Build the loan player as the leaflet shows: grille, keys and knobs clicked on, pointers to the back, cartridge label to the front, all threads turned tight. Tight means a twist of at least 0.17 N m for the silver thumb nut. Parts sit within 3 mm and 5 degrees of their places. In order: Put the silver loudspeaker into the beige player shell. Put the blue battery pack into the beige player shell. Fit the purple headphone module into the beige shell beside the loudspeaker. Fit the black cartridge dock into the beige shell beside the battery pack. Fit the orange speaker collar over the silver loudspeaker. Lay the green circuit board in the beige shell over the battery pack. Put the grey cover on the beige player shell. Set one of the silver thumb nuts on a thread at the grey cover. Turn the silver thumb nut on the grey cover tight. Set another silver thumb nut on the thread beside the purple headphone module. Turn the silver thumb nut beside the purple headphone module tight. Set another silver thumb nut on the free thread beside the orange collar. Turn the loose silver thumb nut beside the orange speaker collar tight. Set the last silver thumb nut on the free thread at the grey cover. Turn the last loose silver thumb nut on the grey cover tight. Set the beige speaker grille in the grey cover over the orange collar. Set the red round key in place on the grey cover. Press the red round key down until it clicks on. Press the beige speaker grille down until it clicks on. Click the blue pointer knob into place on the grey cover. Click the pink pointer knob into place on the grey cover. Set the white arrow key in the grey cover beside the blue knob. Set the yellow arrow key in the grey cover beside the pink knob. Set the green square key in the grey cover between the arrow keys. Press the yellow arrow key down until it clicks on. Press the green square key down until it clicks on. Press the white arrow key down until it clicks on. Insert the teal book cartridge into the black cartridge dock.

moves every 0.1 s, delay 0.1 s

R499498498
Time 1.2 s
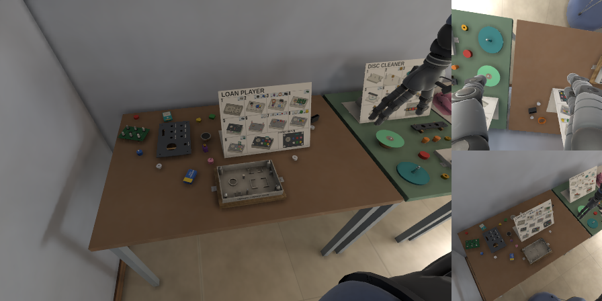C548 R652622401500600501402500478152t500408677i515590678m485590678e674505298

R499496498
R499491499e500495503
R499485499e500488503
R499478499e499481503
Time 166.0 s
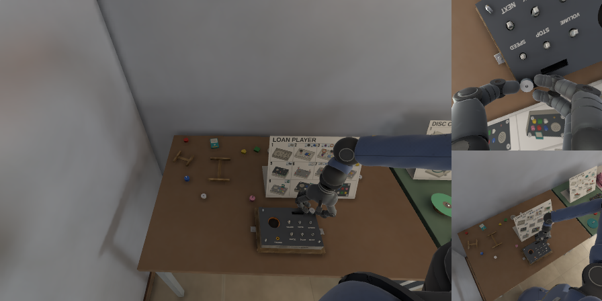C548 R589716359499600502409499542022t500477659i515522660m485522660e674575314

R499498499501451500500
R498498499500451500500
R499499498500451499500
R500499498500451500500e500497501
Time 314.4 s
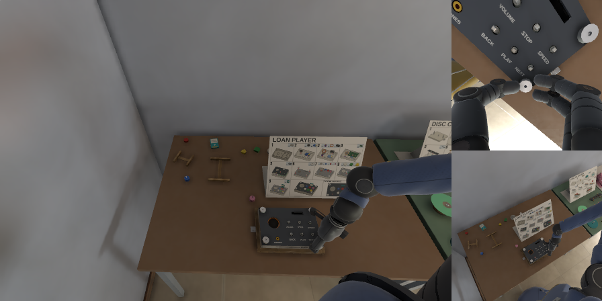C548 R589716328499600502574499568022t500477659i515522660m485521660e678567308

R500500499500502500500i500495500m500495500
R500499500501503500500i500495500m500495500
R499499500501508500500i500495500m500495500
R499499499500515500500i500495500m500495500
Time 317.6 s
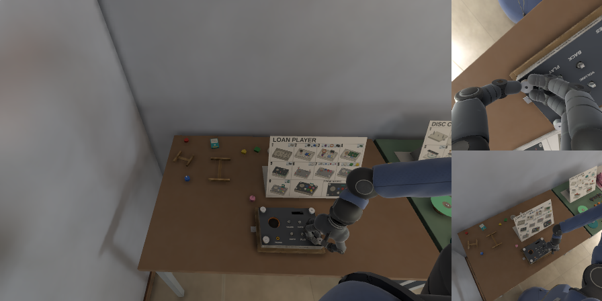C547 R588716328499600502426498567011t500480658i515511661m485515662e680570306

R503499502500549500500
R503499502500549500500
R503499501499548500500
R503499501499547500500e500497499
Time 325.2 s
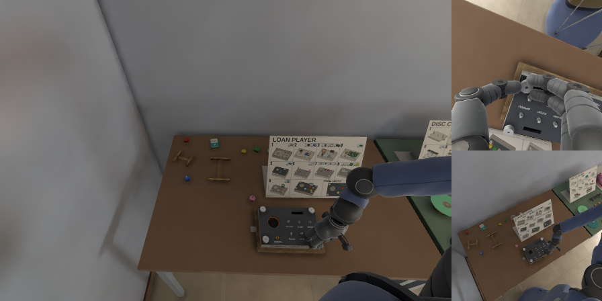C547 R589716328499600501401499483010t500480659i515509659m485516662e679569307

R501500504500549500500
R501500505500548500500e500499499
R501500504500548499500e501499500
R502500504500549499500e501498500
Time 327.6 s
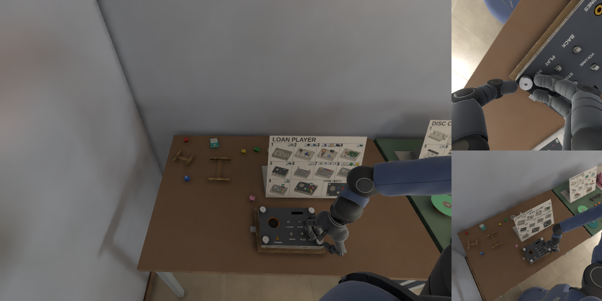C548 R588715328499600502436498577027t500473658i515523659m485522661e679569305

R499499498500452500500i500498501
R499498499500452499500t500502500
R499499499500452499500t500501500
R499499499501452500500
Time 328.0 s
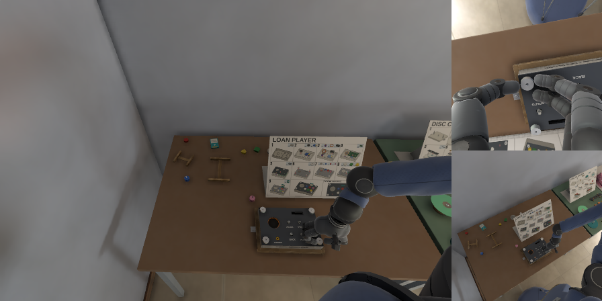C548 R589716328499600502403499525023t500476659i515522660m485522660e679569306

R499499499501452500500
R499498499500452500500
R499498499500452500500e500497500
R499499499500452500500
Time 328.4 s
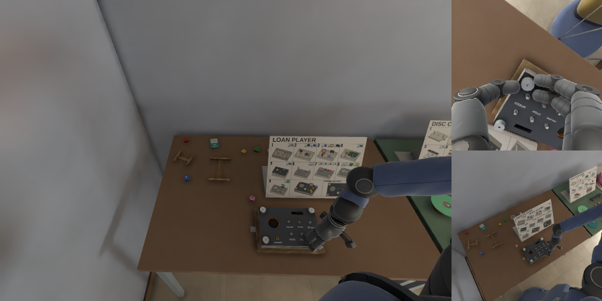C548 R588716328499600502410500456022t500477659i515521660m485522660e679570306

R499499499501452500500
R499499498501453500500
R499498499501452500500
R499498499500452499500e501498501
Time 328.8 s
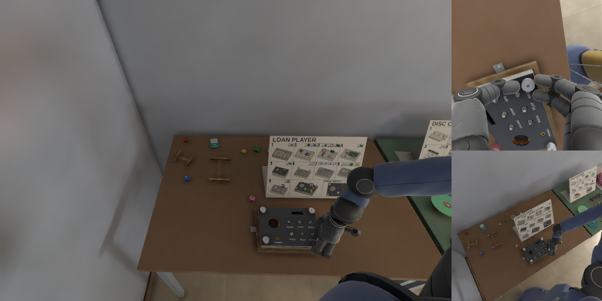C548 R588716328499600502468502405022t500477659i515521660m485522660e679569306

R499499499500452499500
R499499499500452500500
R500499499500452500500e502495499
R500498499501453500500
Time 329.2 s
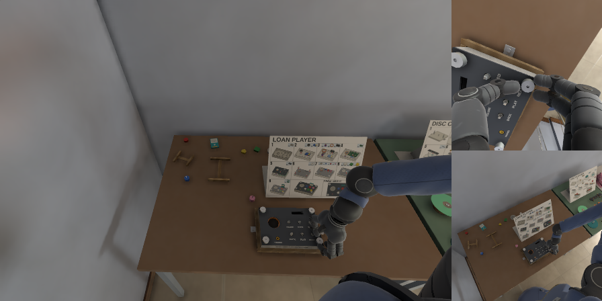C548 R589716328499600501538502407022t500477659i515521660m485522660e679569306

R499498499501453500500
R499499498500452500500
R499499499500452500500
R499499499501452500500
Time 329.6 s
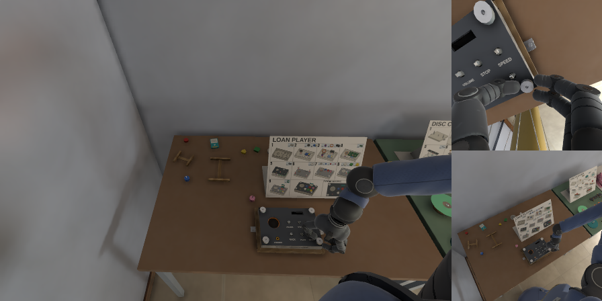C548 R588716328499600502589501454022t500477659i515521660m485522660e679568307

R499499499501452500500e501497499
R499498499500452500500
R499498499500452500500
R500499498500453500500
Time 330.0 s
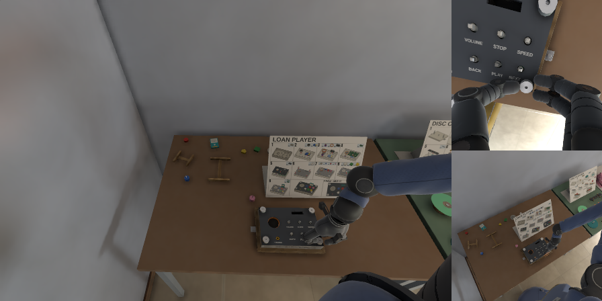C548 R588715328499600502597501523022t500477659i515521660m485522660e678567308

R500499498501456500500
R499499499501472500500
R499499499500489500500
Rt500501500
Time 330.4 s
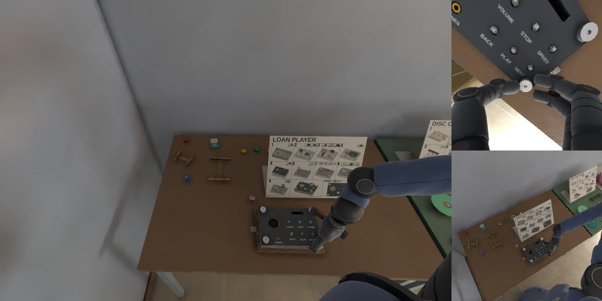C548 R589716328499600502574499567022t500477659i515521660m485522660e679568307

hold
Rt500499500i500496500m500496500
Ri500495500m500495500
R500500499500501499500i500495500
Ri500495500m500495500
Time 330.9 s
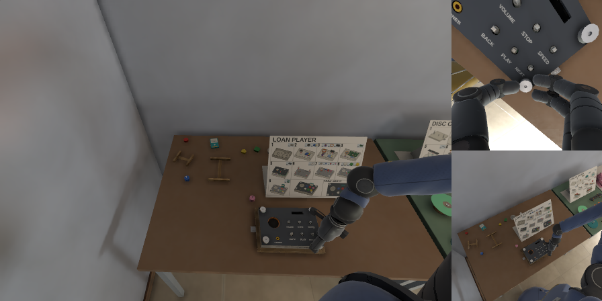C548 R589716328499600502574500568020t500476659i515519660m485519660e679568307

R499499499500503500500i500495500m500495500
R499499499500508500500t500501500i500495500m500495500e501497499
R499499499500516500500i500495500m500495500
R499499500500529500500i500495500m500500501
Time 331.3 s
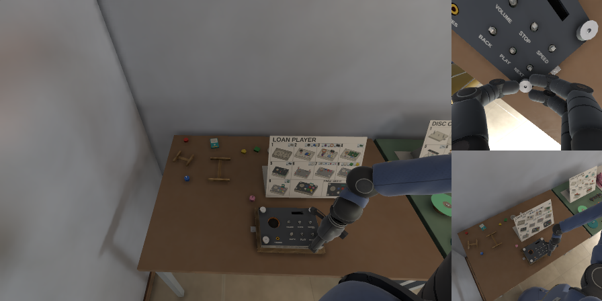C548 R589716328499600501577500563015t500476659i515513660m485514660e678568308

R499499499500541500500t500505499i500498499m500497499
R499499499500547500500t500511495i500494496m500492495
R499499499500549500500t500517492i500490493m500487492e501500497
R499499499500549500500t500518490i500488492m500484490
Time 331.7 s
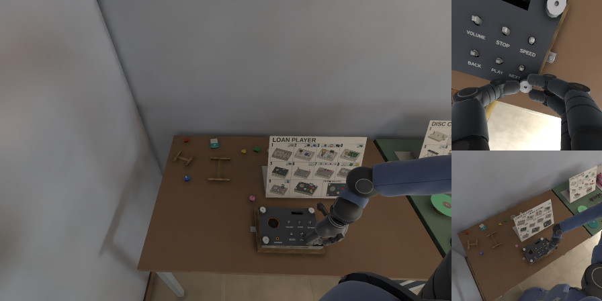C548 R589716328499600501597500524013t500477659i515510660m485514661e679568307

R499499500500548500500t500518491i500486492m500482490
R499499500500548500500e501499498
R499499500500549500500
R498499501500549500500m500481489
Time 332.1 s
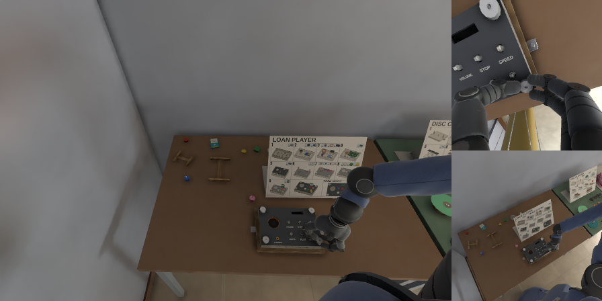C548 R589716328499600502585502447011t500479659i515510661m485515661e679568307

R498500501500548500500
R499500501500548500500
R499500501500548500500e501499498
R499500501500549500500
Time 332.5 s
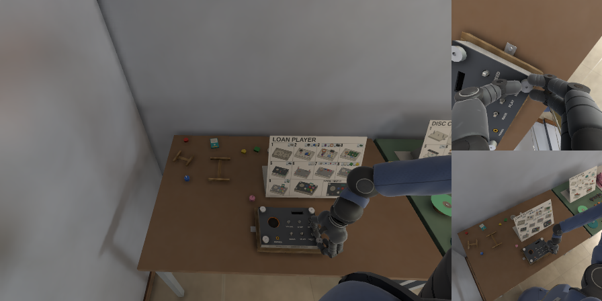C547 R589716328499600501529502404011t500479659i515510661m485515662e679569306

R499500502500549500500
R499499502501548500500
R499500502501548499500e501499500
R499500503500548500500
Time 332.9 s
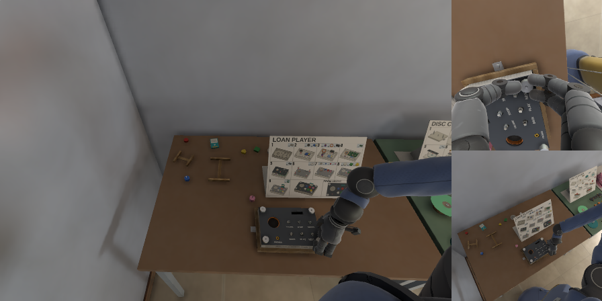C547 R589716328499600502460501409011t500480659i515511661m485516662e679569306

R499500503500549500500
R500500503500549500500m500480488
R500500503500548499500
R500500503500548499500e501500500
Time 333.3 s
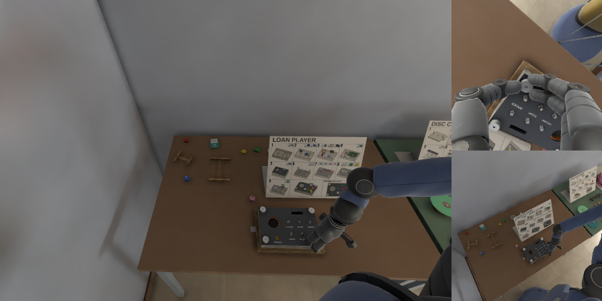C547 R589716328499600501410499457011t500480659i515511661m485516662e679570306

R500499504501549500500
R500499504501549500500
R501500503500549499500
R501499503500548499500e501498500
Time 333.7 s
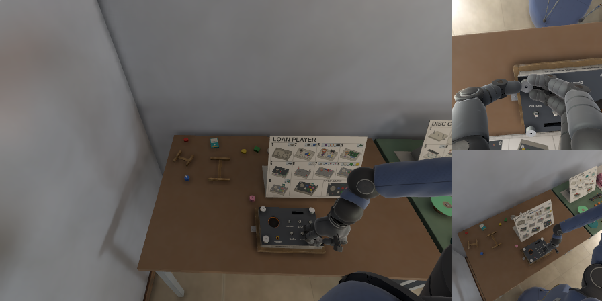C547 R588716328499600502402499518011t500480659i515511661m485516662e680569306

R501499503500548500500
R502500503500544500500
R502499503500536500500
R502499502500528499500
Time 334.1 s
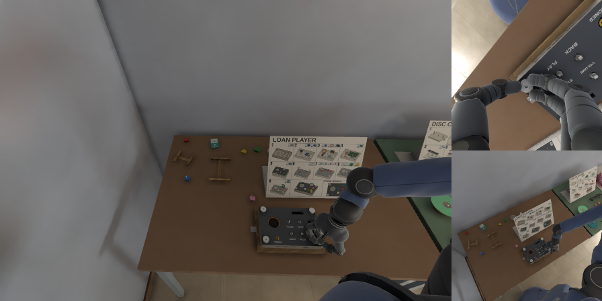C547 R588716328499600501442498581011t500479659i515510661m485515662e680570306

R502499502500522499500m500480487
R502499502501514500500
R502499502501506500500
hold
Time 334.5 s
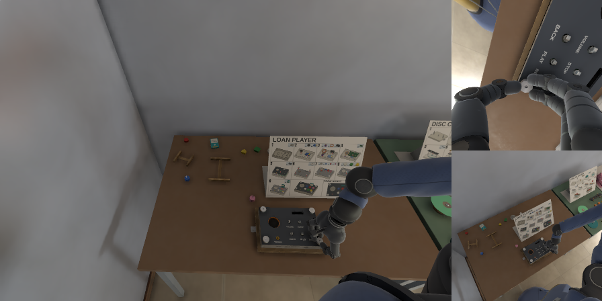C548 R588716328499600502471498596011t500479659i515510661m485515662e680570305

hold
R502499501500510500500e500495500
R502499501500520500500
R502499501500524499500
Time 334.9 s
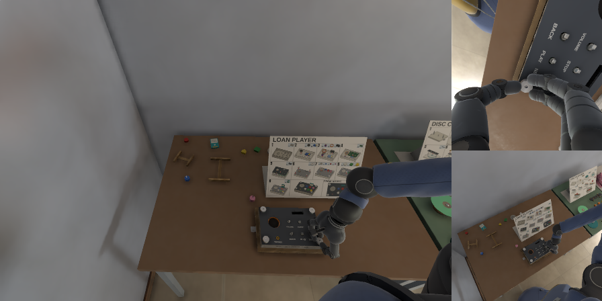C547 R588716328499600502477498597011t500479659i515510661m485515662e679570306

R502499501500523499500
R502499501500515500500
hold
hold
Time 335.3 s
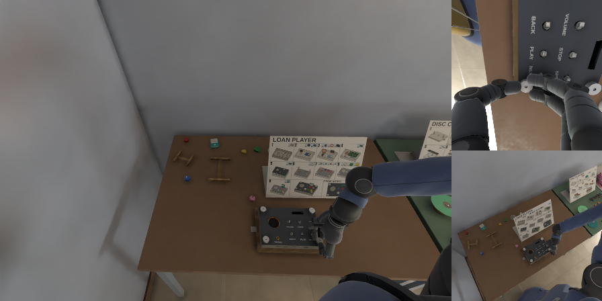C548 R588716328499600501505499600011t500479659i515509661m485515662e679570306

R502499500501511499500
R502499500500521499500
R502499500500525500500
R502499500500523500500t500517491i500489492m500479486
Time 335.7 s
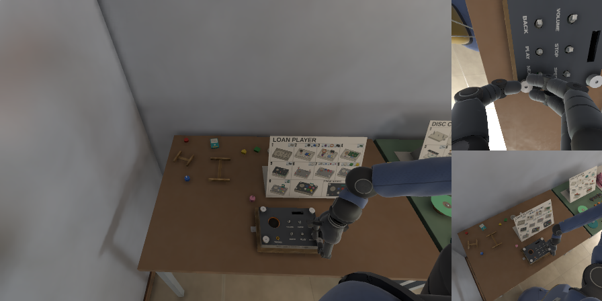C548 R588716328499600502517498598010t500479659i515509661m485515662e679570306

R502500500501515500500
R502500499i500492494
Ri500494495
hold
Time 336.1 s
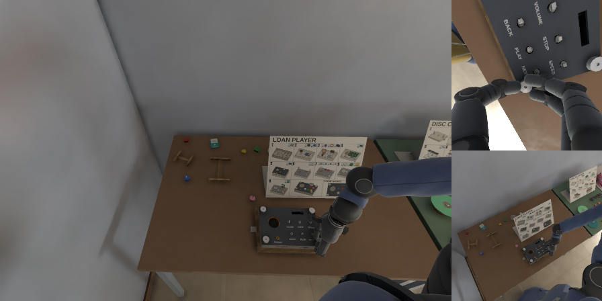C548 R588716328499600502542498591009t500479659i515505659m485516662e680570305

Rt500513493i500496497m500483490
R502499499500497500500t500505498i500498499m500494497
R502498499500491500500t500499500i500501500m500501500
R502498499500476499500t500498500i500502500m500502500
R502499499500460499500t500496500i500504500m500504500
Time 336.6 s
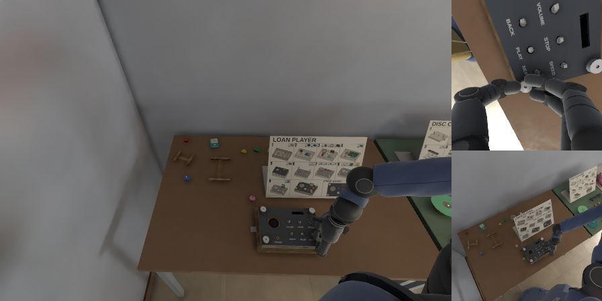C548 R588716328499600502537499593009t500478659i515505659m485515662e680570305

R502499498500452500500t500496500i500505500m500505500e502495498
R502499498501450500500t500495499i500515499m500506499
R502499498501449500500t500498499i500517500m500504499
R500499498500449500500t500502499
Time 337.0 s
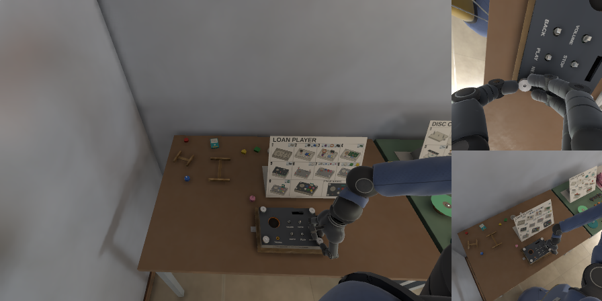C548 R588716328499600502484498599018t500474659i515510660m485519662e680569305

R499499499500450500500t500505500i500504501m500500499
R498499500500451499500i500498501
R498498499501451499500e500496502
R499498499501451500500
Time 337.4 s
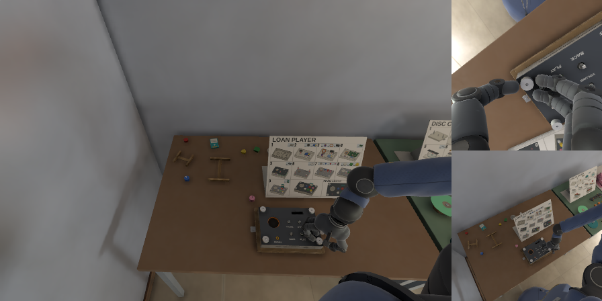C548 R588716328499600502416499555024t500476659i515523660m485522660e679570305

R499499499500462500500
R500499498500481500500
hold
hold
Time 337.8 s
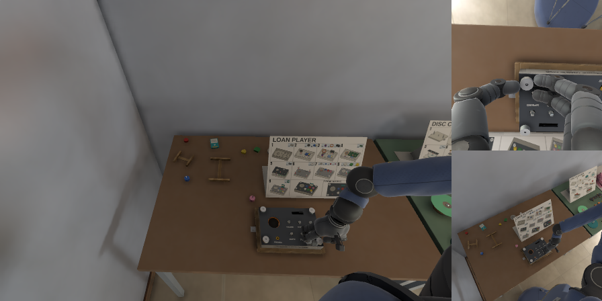C548 R588716328499600502400499506022t500477659i515522660m485521660e679569306

hold
R498499499t500504500i500495500m500495500
R498500499
R499500499500501500500t500504500i500495500m500495500
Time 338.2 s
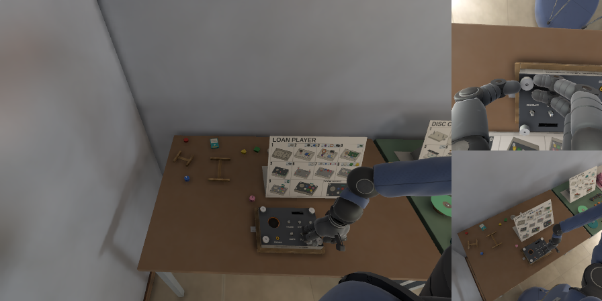C548 R588716328499600502400499505018t500479659i515519660m485519660e679569306

R499499499500503500500t500498500i500495500m500495500
R499499499500508500500i500499500m500495500
R499499499500516500500m500495500
R500499499500529500500m500495500
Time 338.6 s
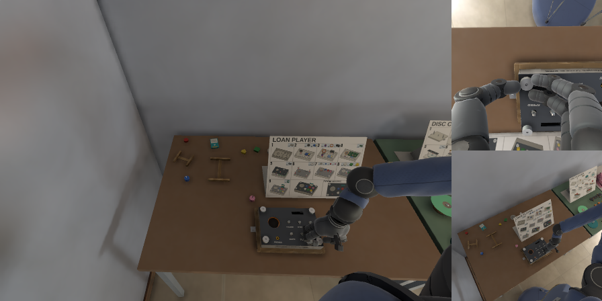C548 R588716328499600502401499514015t500478659i515516661m485513660e679569306

R500499499500541500500m500495500
R499499499500541500500t500503499i500498499m500499499
R499499499500534500500t500510496i500493497m500495497
R499499499500526500500t500516492i500488494m500490493
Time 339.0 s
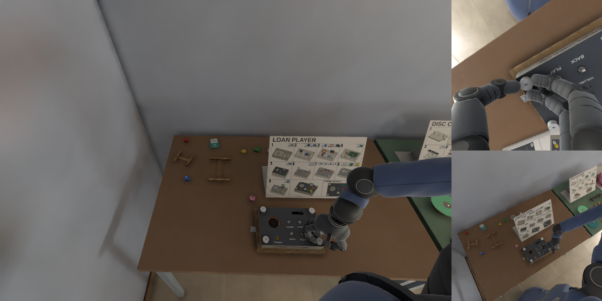C548 R588716328499600502422498562012t500478659i515516660m485510660e679570305

R499499499500520500500t500518490i500486492m500486492e500498500
R499499499500513500500
R499499500
hold
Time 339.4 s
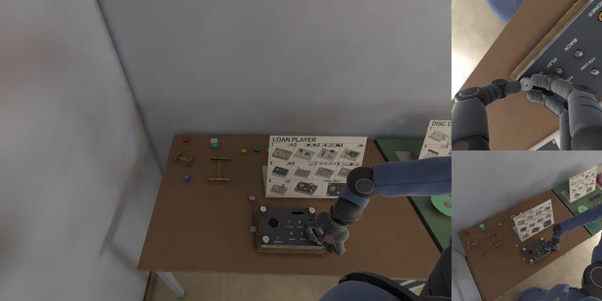C548 R589716328499600502439498580012t500479659i515516660m485511660e679569306

hold
Rt500511494i500491495m500491495
R499500500t500502499i500498499m500498499
Rt500499500i500501500m500501500
R499499499t500497500i500503500m500503500
R499497499t500496500i500505500m500505500
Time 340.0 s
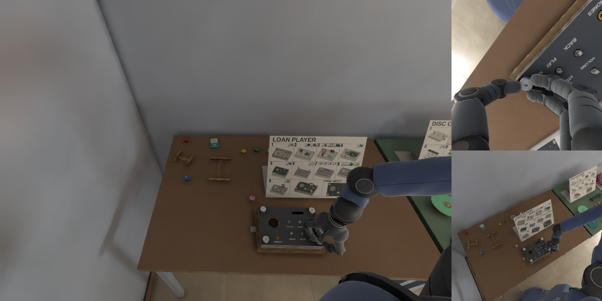C548 R589716328499600502439498580013t500478659i515516660m485511660e679569306

R499496499t500494500i500507500m500509500
R499494499t500496500i500506500m500510500
R499492498t500499500
R499490498t500502500
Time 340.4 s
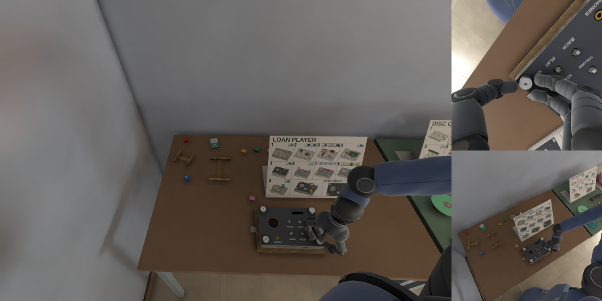C548 R588715328499600502440498580025t500473659i515522660m485519660e679569305

R499487499
R499482499
R499478499
R499484499
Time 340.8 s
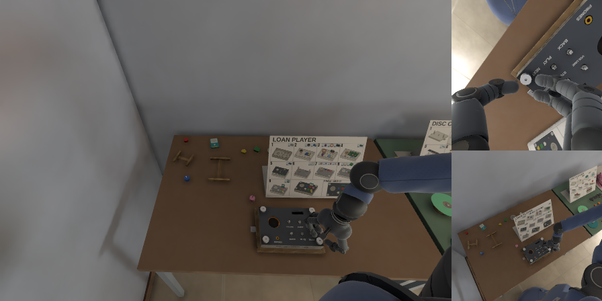C548 R588708328499600502440498580026t500475659i515524660m485523660e681567303

hold
R499499499
hold
hold
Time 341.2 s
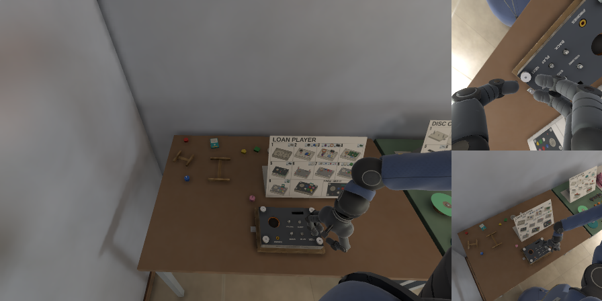C548 R588706328499600502440498580026t500475659i515524660m485523660e681566302

Rt500493508i500507507m500508507
Rt500473518i500528517m500528517
Rt500454519i500551518m500552518
Rt500445509i500556509m500556509
